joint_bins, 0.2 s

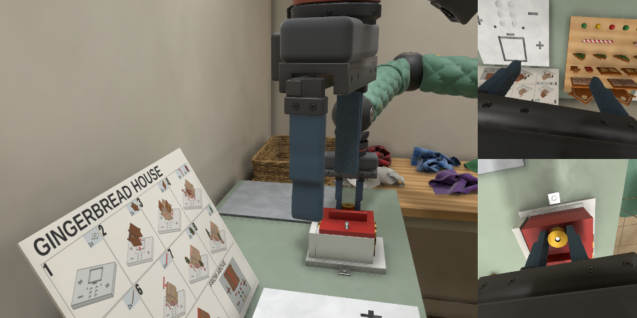R joints 94 30 -97 117 -90 83 164, 626 20 95, 0 0 -100, -97 -24 0, 29. L joints 29 105 -12 114 109 -100 21, 519 631 347, 0 0 -100, 0 100 0, 110. Torso joints 623. Base. Camera 436 969 453, 42 -87 -25, -90 -43 -2

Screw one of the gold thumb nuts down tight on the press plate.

128 128 128 128 128 128 129 102 128 128 128 128 128 128 128 255 128 128 128 128
